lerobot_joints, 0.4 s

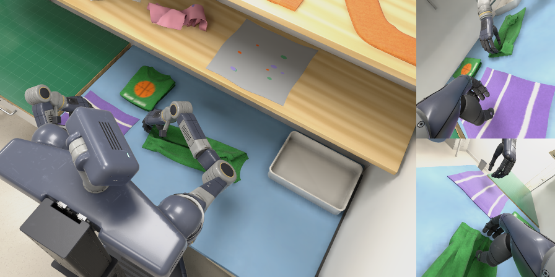R joints -5 59 -66 57 79 -64 -49, 467 159 846, 0 0 -100, -13 99 0, 43, tips 15 18 125, 21 76 125, 4 76 126, -13 76 122, -28 78 109. L joints 76 23 -21 105 52 -115 -63, 335 411 902, 0 0 -100, -83 56 0, 27, tips 15 -26 124, 21 -67 125, 4 -68 125, -12 -68 122, -28 -70 110. Torso joints 579. Base. Camera -202 -395 2224, 47 22 -86, 50 -87 6
{"right_j1.pos": -4.8, "right_j2.pos": 59.3, "right_j3.pos": -66.4, "right_j4.pos": 56.5, "right_j5.pos": 79.3, "right_j6.pos": -64.2, "right_j7.pos": -49.4, "right_grip.pos": 45, "right_thumb_x.pos": 15.1, "right_thumb_y.pos": 17.6, "right_thumb_z.pos": 124.6, "right_index_x.pos": 21.0, "right_index_y.pos": 75.9, "right_index_z.pos": 125.3, "right_middle_x.pos": 3.8, "right_middle_y.pos": 75.6, "right_middle_z.pos": 125.6, "right_ring_x.pos": -12.6, "right_ring_y.pos": 76.0, "right_ring_z.pos": 121.7, "right_little_x.pos": -27.9, "right_little_y.pos": 77.8, "right_little_z.pos": 109.3, "left_j1.pos": 75.8, "left_j2.pos": 23.3, "left_j3.pos": -20.8, "left_j4.pos": 104.8, "left_j5.pos": 51.5, "left_j6.pos": -115.3, "left_j7.pos": -62.7, "left_grip.pos": 28, "left_thumb_x.pos": 15.2, "left_thumb_y.pos": -25.6, "left_thumb_z.pos": 124.4, "left_index_x.pos": 20.8, "left_index_y.pos": -67.4, "left_index_z.pos": 125.3, "left_middle_x.pos": 3.6, "left_middle_y.pos": -67.5, "left_middle_z.pos": 125.1, "left_ring_x.pos": -12.5, "left_ring_y.pos": -68.2, "left_ring_z.pos": 121.7, "left_little_x.pos": -27.6, "left_little_y.pos": -69.8, "left_little_z.pos": 109.7, "t1.pos": 579.4, "forward.pos": 0.0, "left.pos": 0.0, "turn_left.pos": 0.0}

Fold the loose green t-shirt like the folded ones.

{"right_j1.pos": -6.2, "right_j2.pos": 57.8, "right_j3.pos": -66.4, "right_j4.pos": 53.8, "right_j5.pos": 78.8, "right_j6.pos": -62.4, "right_j7.pos": -52.0, "right_grip.pos": 45, "right_thumb_x.pos": 15.2, "right_thumb_y.pos": 17.4, "right_thumb_z.pos": 124.6, "right_index_x.pos": 21.0, "right_index_y.pos": 75.9, "right_index_z.pos": 125.3, "right_middle_x.pos": 3.9, "right_middle_y.pos": 75.7, "right_middle_z.pos": 125.5, "right_ring_x.pos": -12.5, "right_ring_y.pos": 76.1, "right_ring_z.pos": 121.6, "right_little_x.pos": -27.9, "right_little_y.pos": 78.0, "right_little_z.pos": 109.3, "left_j1.pos": 75.8, "left_j2.pos": 23.3, "left_j3.pos": -20.8, "left_j4.pos": 104.8, "left_j5.pos": 51.5, "left_j6.pos": -115.3, "left_j7.pos": -62.7, "left_grip.pos": 28, "left_thumb_x.pos": 15.2, "left_thumb_y.pos": -25.7, "left_thumb_z.pos": 124.4, "left_index_x.pos": 20.7, "left_index_y.pos": -67.4, "left_index_z.pos": 125.3, "left_middle_x.pos": 3.6, "left_middle_y.pos": -67.6, "left_middle_z.pos": 125.1, "left_ring_x.pos": -12.7, "left_ring_y.pos": -67.4, "left_ring_z.pos": 121.8, "left_little_x.pos": -27.5, "left_little_y.pos": -69.9, "left_little_z.pos": 109.6, "t1.pos": 579.5, "forward.pos": 0.1, "left.pos": 0.0, "turn_left.pos": 0.0}
